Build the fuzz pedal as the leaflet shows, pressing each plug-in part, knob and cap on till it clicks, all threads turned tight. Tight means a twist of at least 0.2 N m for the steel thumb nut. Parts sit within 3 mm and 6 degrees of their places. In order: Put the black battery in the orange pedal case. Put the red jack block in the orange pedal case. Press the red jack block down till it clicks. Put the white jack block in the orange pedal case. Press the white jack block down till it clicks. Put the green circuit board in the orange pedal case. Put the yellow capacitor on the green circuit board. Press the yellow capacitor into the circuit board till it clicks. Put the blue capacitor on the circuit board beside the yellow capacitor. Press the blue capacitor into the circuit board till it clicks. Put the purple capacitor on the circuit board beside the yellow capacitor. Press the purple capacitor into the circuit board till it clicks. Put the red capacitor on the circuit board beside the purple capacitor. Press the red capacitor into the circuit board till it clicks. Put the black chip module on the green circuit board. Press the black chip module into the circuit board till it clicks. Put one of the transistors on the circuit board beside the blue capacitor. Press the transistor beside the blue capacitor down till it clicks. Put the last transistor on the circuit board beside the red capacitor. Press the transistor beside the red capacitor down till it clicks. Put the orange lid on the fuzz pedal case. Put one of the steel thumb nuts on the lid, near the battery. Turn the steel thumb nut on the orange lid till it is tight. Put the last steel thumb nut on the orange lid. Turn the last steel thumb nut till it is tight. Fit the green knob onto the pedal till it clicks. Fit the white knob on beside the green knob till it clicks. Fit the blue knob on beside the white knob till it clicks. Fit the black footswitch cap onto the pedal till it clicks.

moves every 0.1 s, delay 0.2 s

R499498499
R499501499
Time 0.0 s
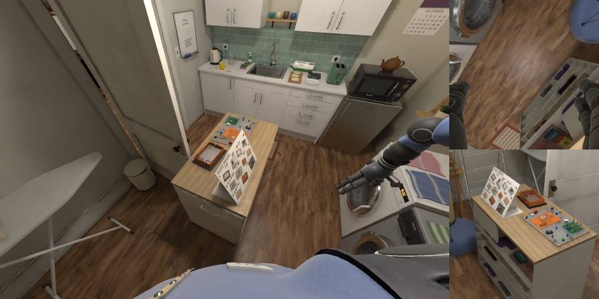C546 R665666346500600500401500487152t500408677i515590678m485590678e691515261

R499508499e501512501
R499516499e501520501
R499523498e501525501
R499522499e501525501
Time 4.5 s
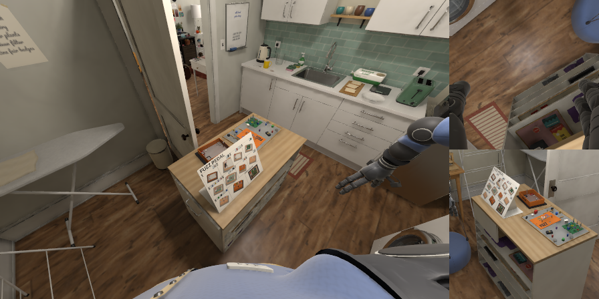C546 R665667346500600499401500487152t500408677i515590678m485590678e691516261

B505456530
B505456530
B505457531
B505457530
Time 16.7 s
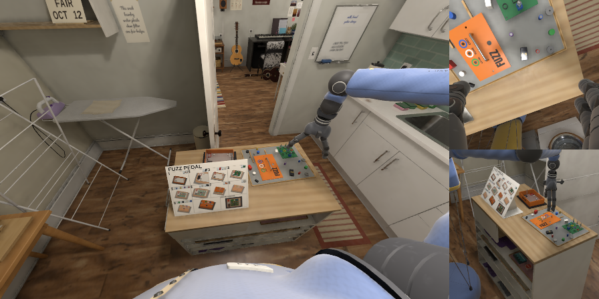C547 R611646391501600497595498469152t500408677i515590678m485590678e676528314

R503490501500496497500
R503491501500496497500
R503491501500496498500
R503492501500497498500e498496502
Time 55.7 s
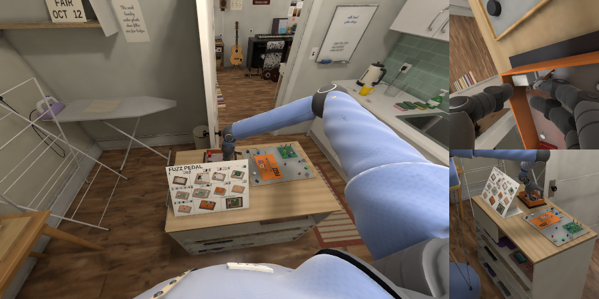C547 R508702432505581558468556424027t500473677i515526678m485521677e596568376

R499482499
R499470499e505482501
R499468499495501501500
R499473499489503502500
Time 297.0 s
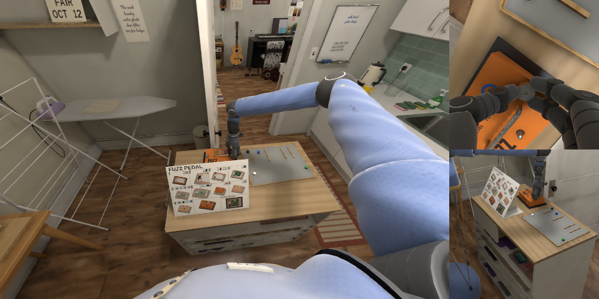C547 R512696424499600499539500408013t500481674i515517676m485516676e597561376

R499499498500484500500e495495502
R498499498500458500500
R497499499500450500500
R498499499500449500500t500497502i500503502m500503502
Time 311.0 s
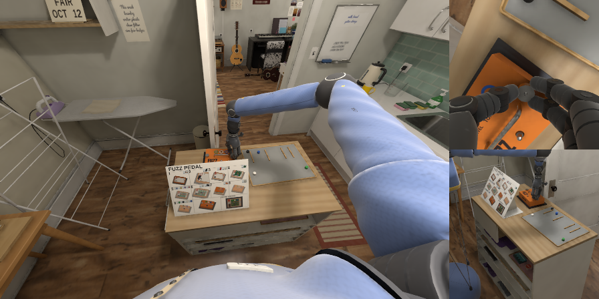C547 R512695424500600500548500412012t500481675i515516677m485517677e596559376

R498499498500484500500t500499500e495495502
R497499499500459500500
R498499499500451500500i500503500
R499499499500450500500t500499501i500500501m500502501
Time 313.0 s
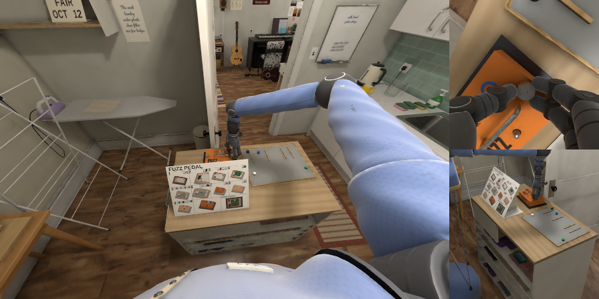C547 R512695424500600500576500434019t500478675i515521678m485519677e595555377

R500499500500533500500t500518492i500485494m500486494
R500499499500549500500i500484494m500486495e507520497
R500499499500551500500t500514494i500489496m500489496
R500499499500550500500t500506498i500496499m500495499
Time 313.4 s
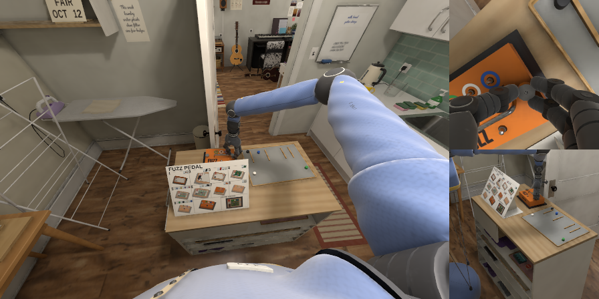C547 R512696424500600499570500429013t500481675i515517677m485516677e596558377

R500499498500549500500t500499500i500501500m500501500e505518497
R500499498500524500500t500498500i500502500m500502500
R499500498500484500500i500503500m500503500
R498499499500459499500i500502500m500502500
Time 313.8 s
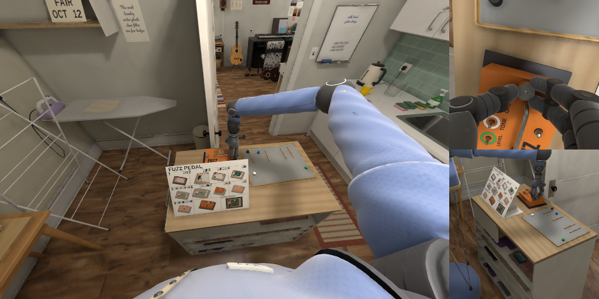C547 R512696424499600500512500401015t500480675i515518677m485517677e598564375

R497499499500451500500e490484504
R498499498500449500500t500498501i500501501m500502501
R499499498500449500500t500507498i500494499m500495499
R499499499500457500500t500516494i500486495m500487496
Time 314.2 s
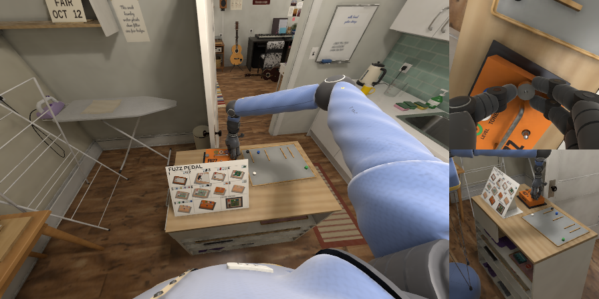C547 R512696424500600499553500416019t500478675i515521677m485519677e596559376

R500499499500493500500t500521491i500482493m500483494
R500499499501531500500
R500499499500548500500e507519497
R500499499500551500500t500516494i500488496m500488496
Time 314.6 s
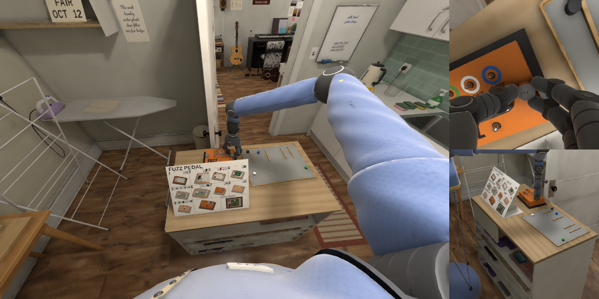C547 R512696424500600499587500451013t500482674i515519677m485516676e594554377

R500499499500550500500t500507497i500495498m500495498
R500499498500550500500t500499500i500501500m500501500e505518497
R500499498500527500500t500498500i500502500m500502500
R499499498500487500500i500502500m500502500
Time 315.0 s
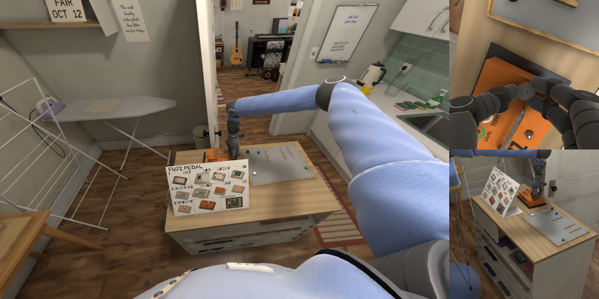C547 R512696424500600500523500403013t500481675i515517677m485516677e598563375

R498499499500460500500
R498499499500451500500i500501500
R498499498500450500500t500496501i500503501m500503501e490484504
R499499498501450500500t500506499i500495499m500496499
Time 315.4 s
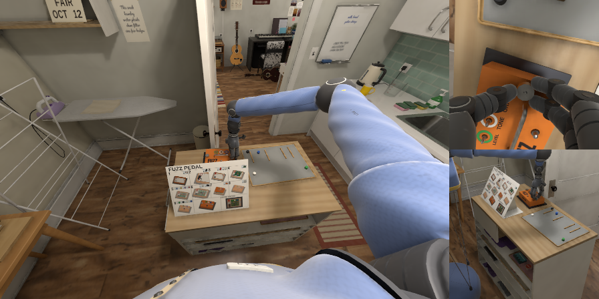C547 R512696424499600499535500406018t500478675i515519677m485518677e597561376

R499499498501452500500t500515495i500487496m500488496
R499499499500469500500t500522491i500482494m500483494
R499499499500489500500
R499499499500498500500i500483494m500485495
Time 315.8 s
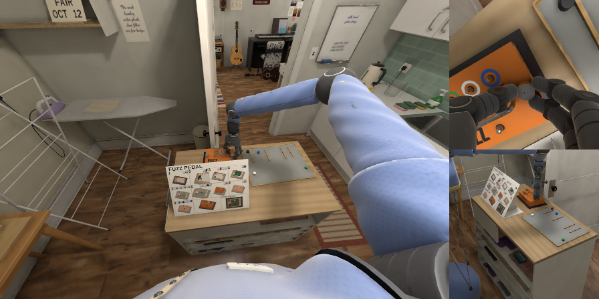C547 R512696424500600500592500460014t500481675i515519677m485516676e594553377

Rt500519492m500486495
R499499499500503500500t500518492i500484494m500487495
R500499500500519500500t500517493
R500499500500538501500t500516493i500486495m500488495e507516498
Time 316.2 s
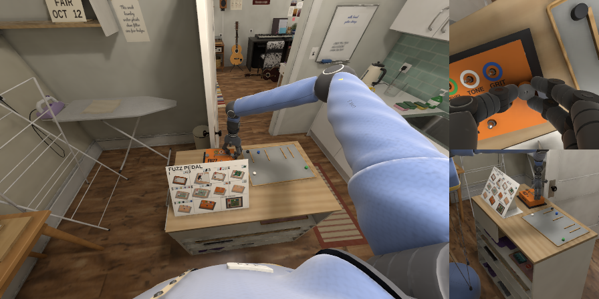C547 R512696424500600499594500465013t500481675i515519677m485515677e593553378

R500499499501548500500t500513495i500490497m500489496
R500499499501550500500
R500499499500550500500t500507497i500495498m500495498
R500499499500550500500t500501500i500500499m500499500e503518498
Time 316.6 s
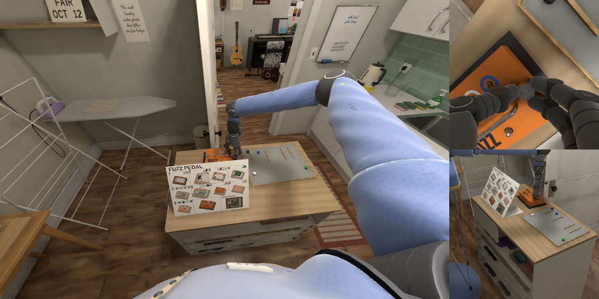C547 R512696424500600500567500426013t500481675i515517677m485516677e596558377

R500499499500535500500t500499500i500502500m500502500
R499499498500496500500t500498500i500502500m500502500
R499500498500464500500
R498499499500452500500
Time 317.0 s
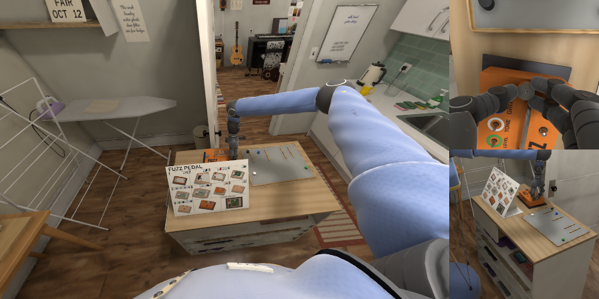C547 R512696424499600500507500400016t500479675i515519677m485517677e599564375

R498499499500450500500t500497501i500500501m500503501e490484504
R499499499500450500500t500501500m500500501
R499499498500452500500t500510497i500492498m500492498
R499499498500480500500t500519492i500485494m500485494
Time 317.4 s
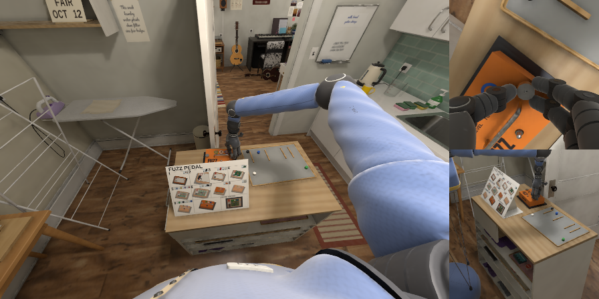C547 R512696424499600500571500430020t500477675i515521678m485519677e595556377

R500499499500520500500t500520491i500484493m500485493
R500499500500543500500t500518493i500485494m500486495e505517498
R500499499500550500500i500487495
R500499499501551500500t500511496i500492497m500491497
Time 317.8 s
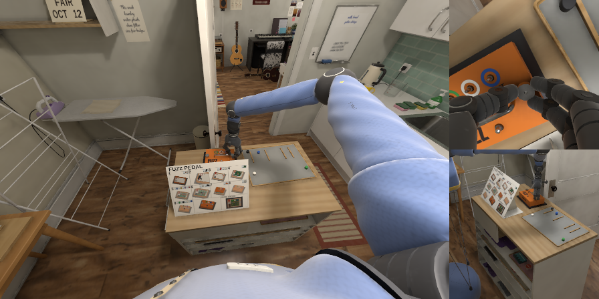C547 R512696424500600499576500436012t500481674i515517676m485515676e596557377

R500499499500550499500t500502499i500498499m500498499
R500499499500540499500t500499500i500501500m500501500e501515498
R499499498500504500500t500498500i500502500m500501500
R499499498500468500500i500501500
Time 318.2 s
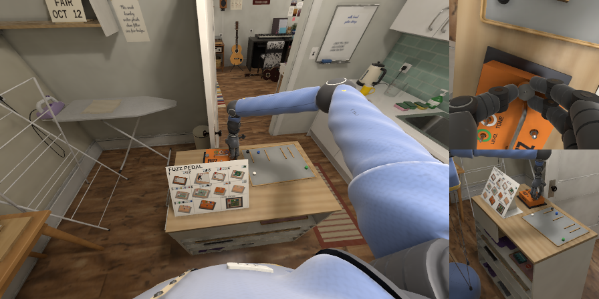C547 R512696424500600500513500401014t500480675i515517676m485516677e598565375

R498499498500453500500e490485505
R498499499500450500500t500496502i500502502m500503502
R499499499500450500500t500498501i500502501m500502501
R499499499500450500500t500508497i500494498m500494498
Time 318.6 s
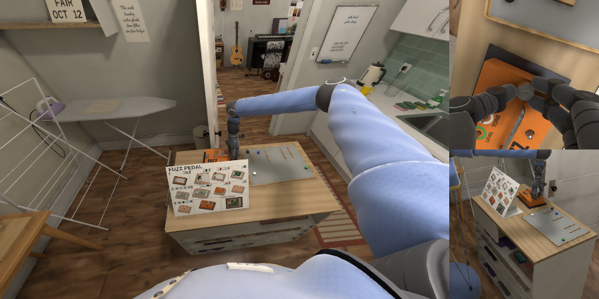C547 R512696424500600500554500416018t500478675i515519677m485517677e596558377

R499500499500472500500t500518493i500485495m500486495
R500499499500512500500t500521491i500483493m500483493
R500499500500540500500e505516498
R500499499500549500500t500517494i500487496m500486495
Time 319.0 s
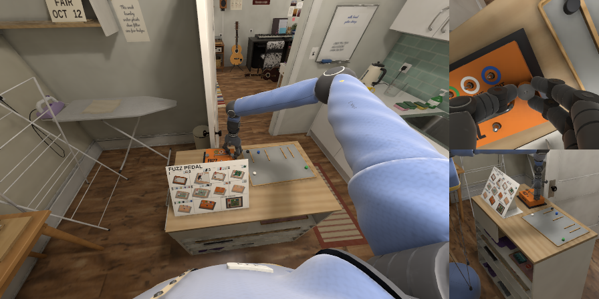C547 R512695424500600499588500452013t500481674i515518677m485516677e595555377

R500499499501550500500t500512495i500491497m500490496
R500499499500551500500t500504499i500497499m500497499e505518497
R500499499500546500500t500499500i500501500m500501500
R499499499500512499500t500498500i500502500m500502500
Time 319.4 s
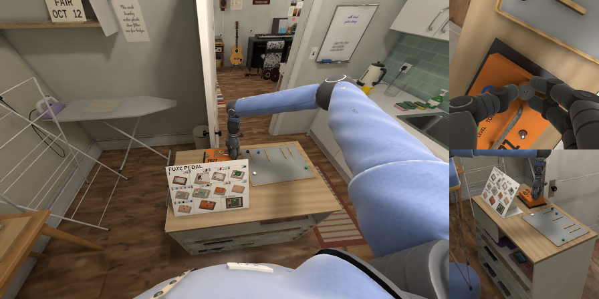C547 R512696424499600500534500406013t500481675i515517677m485516677e598563376

R499499498500473499500
R498499499500455500500
R498499499500451500500e494485502
R499499498500450500500t500500501
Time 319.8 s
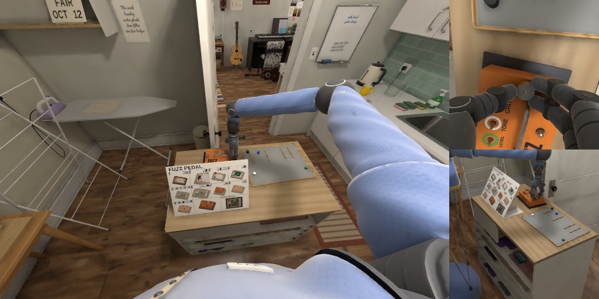C547 R512696424500600500534500406018t500478675i515519677m485518677e597561376

R499499499500450500500t500509497i500492498m500493498
R499499499500465500500t500518493i500485495m500486495
R499499499500504500500t500520491i500484494m500484494e499503500
R500499499500537500500t500519492i500484494m500484494e505514498
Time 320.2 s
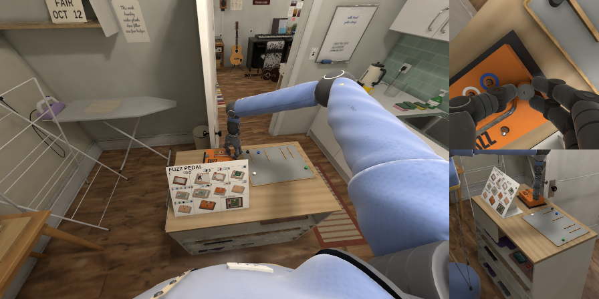C547 R512696424500600500584500446016t500479675i515519677m485517677e595556377

R500498499500548500500t500518493i500486495
R500498499500550500500t500514495i500489497m500488496
R500499499500550500500t500506498i500496499m500495499e505518497
R500499499500549500500t500499500i500501500m500501500
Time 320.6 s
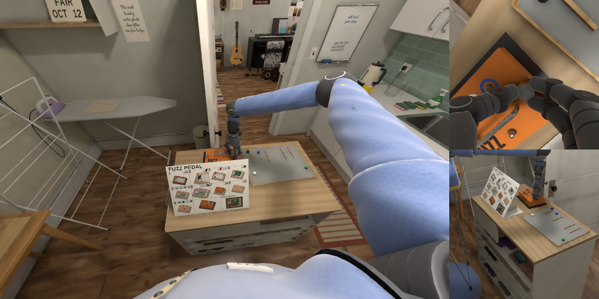C547 R512695424500600499562500421012t500481674i515516676m485516676e597558376

R499499498500521500500t500499499i500503499m500501499
R497500498500481500500i500503500
R496500499501464499500
R497499498501470499500
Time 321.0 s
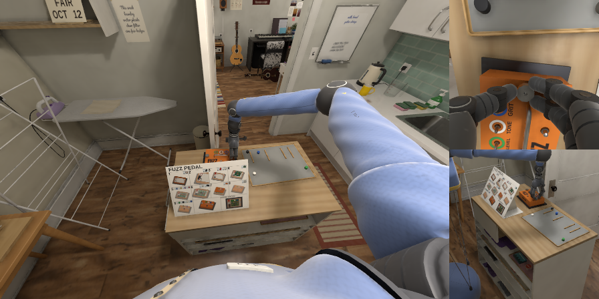C547 R512696424499600499513499401018t500478675i515517676m485519677e598564375

R499499498500479500500m500499500
R500499499500483500500e497494501
R500499500500484500500
R499499499500484500500
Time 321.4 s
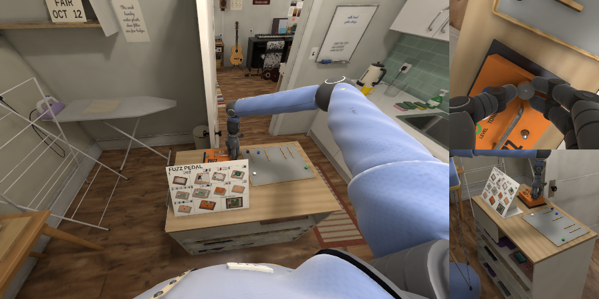C547 R512696424500600500552500415018t500478674i515519676m485518676e597560376

R499499499500481500500t500499501i500501501m500502501
R499499499500469500500t500507499i500494499m500495499
R499499498500460500500t500516494i500487495m500488496
R499499499500485500500t500520492i500483493m500484494
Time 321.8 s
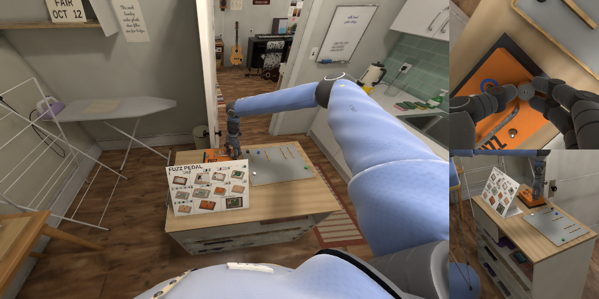C547 R512696424500600500575500433019t500478675i515520677m485518677e595557377

R500499499500523500500e502508499
R500498499500545500500t500519492i500482493m500484494
R500499500500550500500i500483494
R500499499500544500500t500511496i500491497m500491497
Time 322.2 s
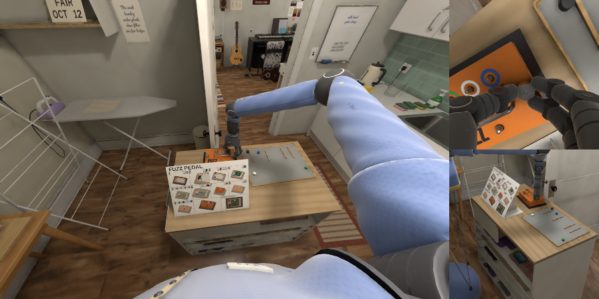C547 R512696424500600499575500434014t500480674i515518676m485516676e596558377

R499499498500532500500t500501500i500501500m500499500
R498499498501522500500t500498500i500504501m500501500
R498499498501518500500
R499499499500517500500i500502500
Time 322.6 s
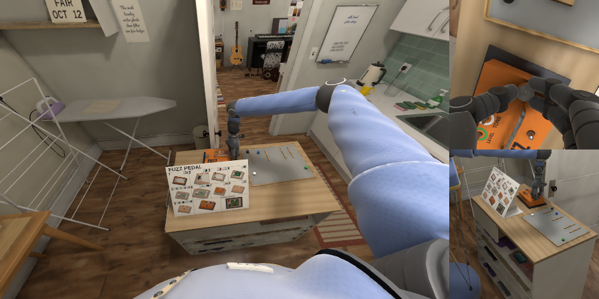C547 R512696424499600499528500404015t500480675i515516676m485518677e598564375

R500499499500517500500e499506500
R499499499500514500500
R498499499500491500500
R498499499500465499500t500502499m500499499
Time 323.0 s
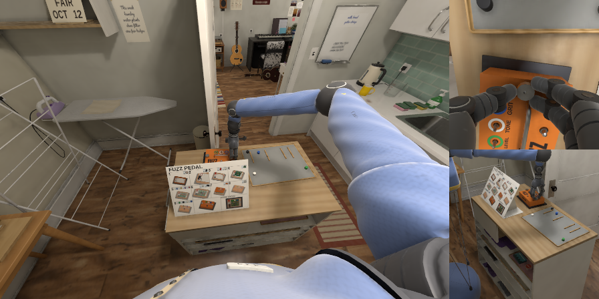C547 R512696424499600500503500400019t500478675i515519677m485519677e599566375

R498499498500453499500e492485503
R499499498500450500500
R499499499500450501500t500499501i500501501m500501501
R499499499500451500500t500508498i500494499m500494499e490482503
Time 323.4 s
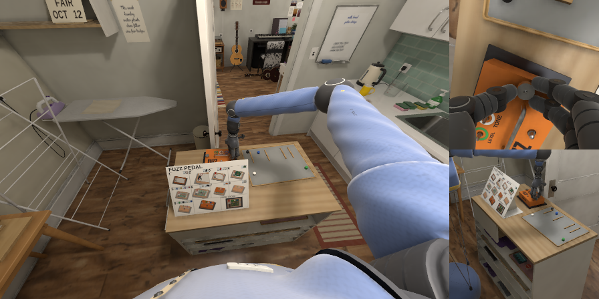C547 R512696424500600500551500414018t500478674i515520677m485518676e596560376

R499499499500466500500t500517494i500485495m500487496
R499499499500504500500t500520492i500484494m500485494
R500499499500537500500t500517493i500485495m500486495
R501499499500549500500t500518493i500485495m500485495
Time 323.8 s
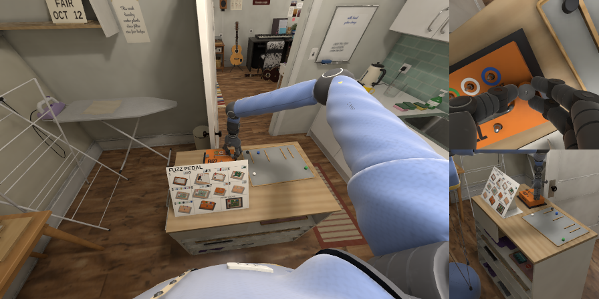C547 R512697424500600499589500455014t500481674i515519677m485517676e594555377

R500499499501549500500t500515494i500490496m500487495
R500499498501539500500t500506498i500497499m500495498
R498498498500492500500t500500499i500502500m500499500
Rt500499499i500505500m500500499
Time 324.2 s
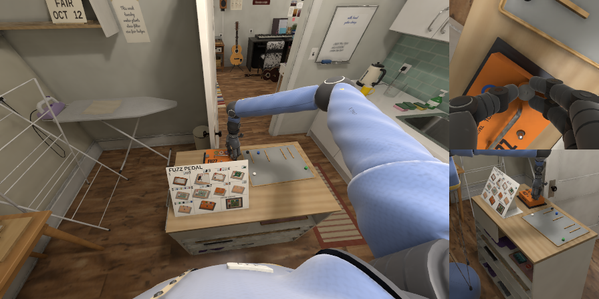C547 R512697424500600500547500412014t500480675i515516676m485518677e597562376

hold
Rm500499499
Rt500501500
Ri500499500
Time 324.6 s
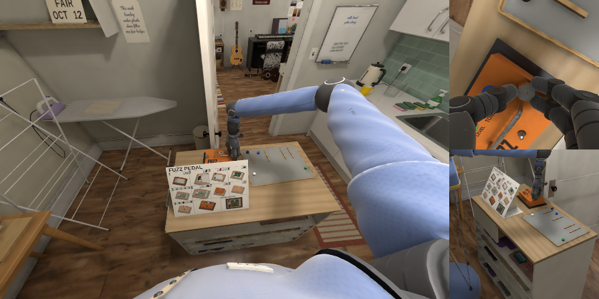C547 R512697424500600500553500415019t500478674i515520676m485520676e597562376

R499499499500499500500
R499499499500495500500m500498500
R499499498500481500500i500498500
R499499498500467500500t500500501i500500501m500500501e491488504
R499499498500460500500t500509497i500493498m500495498
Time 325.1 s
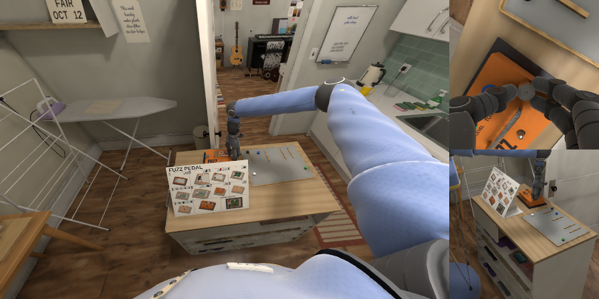C547 R512697424500600500556500417019t500478675i515520677m485519676e597562376

R498499498500462500500t500517493i500487495m500488495
R499499499500476500500t500520491i500485494m500485494
Rt500520492i500483494m500486495
R500498499
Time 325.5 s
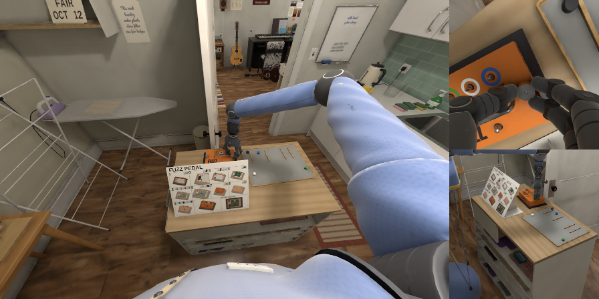C547 R512697424500600499592500461015t500481674i515519677m485517676e594555377

hold
Ri500482493
hold
R500499499500501500500
R500499499500510500500
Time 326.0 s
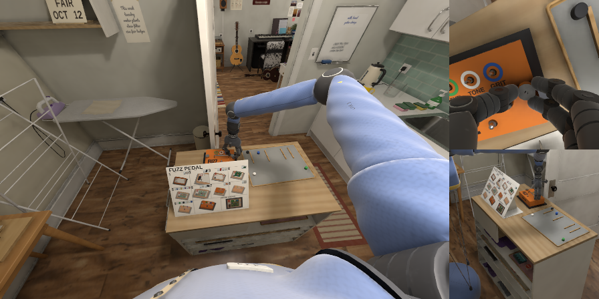C547 R512697424500600499593500464014t500481675i515519677m485516676e594555377

R500499499500521500500
R500499499500526500500
R500499499500527500500
R500499499500528500500i500486495m500486495
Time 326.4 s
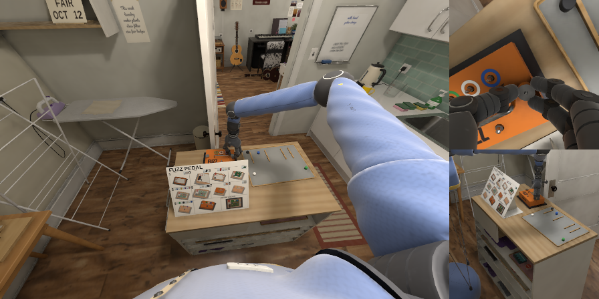C547 R512697424500600499581500441012t500481675i515516676m485516676e595558377

R500499498500527500500
R499499498500527500500i500489495m500484494e501509499
R499499498500527500500
R498499497500521500500t500520491i500491496m500482493
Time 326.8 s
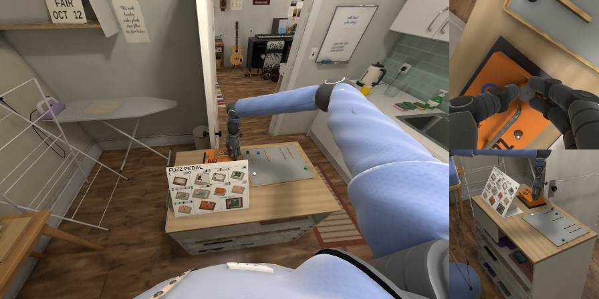C547 R512697424499600499551500414013t500481675i515513676m485519677e597562376

R497499497500514500500t500521491m500478492
R496499497500510499500
R496499497500509499500i500495499
R496499497501509500500
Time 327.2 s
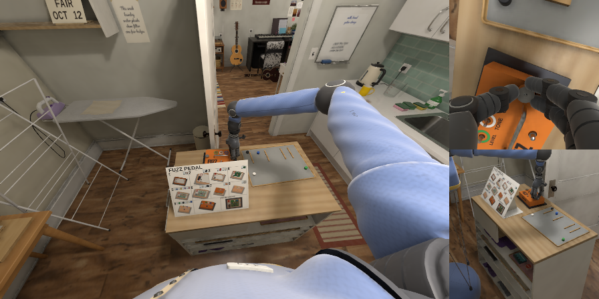C547 R513697424500600499529499404011t500482675i515510675m485520677e598564375

R496499497501510500500
R496499497500510500500
R495500497500510500500t500521490i500498498m500476490
R495500497501510500500
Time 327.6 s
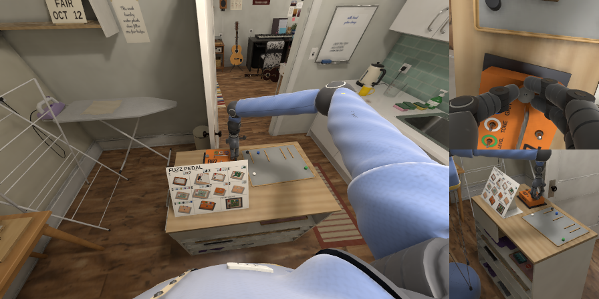C547 R513697424500600499516499401010t500482675i515508675m485521678e598566375

R495500497501510500500i500500499m500476491
R495500497500509500500
R495500497500509500500
R499499499500499500500
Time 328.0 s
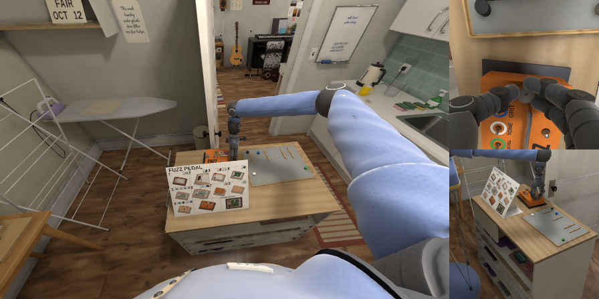C547 R513697424500600499503499400009t500482675i515507674m485521678e599567375

Ri500502501m500476490
Rm500478492
hold
hold
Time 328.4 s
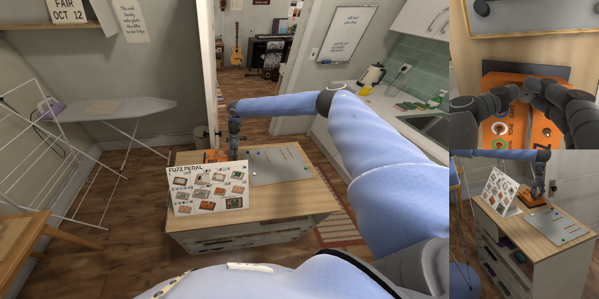C547 R514697424500600499504499400009t500483675i515508674m485521678e600567375

R496499497501499500500t500515494m500484494
R494500496501495500500t500504498i500501500m500495498
R493500496501483500500t500499500m500501500
R493500496501470500500t500498500i500503500m500502500
R494500497501463500500t500498500i500504501m500504501
